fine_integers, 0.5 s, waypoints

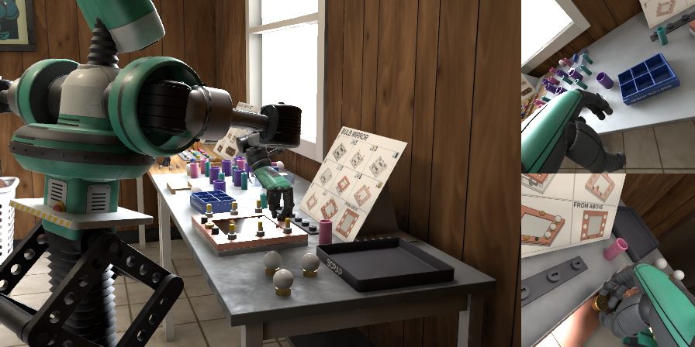R 518 -103 813, -2 0 -100, -6 -100 0, 13, tips 12 33 123, 25 67 127, 5 56 123, -10 43 56, -22 42 51. L 440 357 915, 1 0 -100, -98 17 -1, 61, tips 15 -9 125, 24 -85 125, 6 -84 125, -10 -41 66, -21 -39 60. Base. Camera -628 -1108 1222, 72 67 -19, 68 -73 -1
51790,-10307,81343,31363,-962,-306,1349,1171,3279,12336,2494,6689,12743,498,5569,12276,-986,4290,5556,-2185,4172,5071,44043,35746,91527,-20183,24031,-135,6086,1501,-864,12454,2362,-8457,12545,581,-8443,12519,-995,-4054,6579,-2107,-3866,5994,0,0,0

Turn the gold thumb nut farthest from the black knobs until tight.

52008,-10177,81357,31433,-890,-292,3278,1465,2427,12438,2319,7213,12553,595,7321,12494,-982,4161,6078,-2093,3949,5587,44069,35747,91512,-20185,24032,-131,6092,1487,-876,12455,2360,-8540,12541,560,-8516,12553,-1001,-4060,6576,-2077,-3859,5999,-2,-5,0
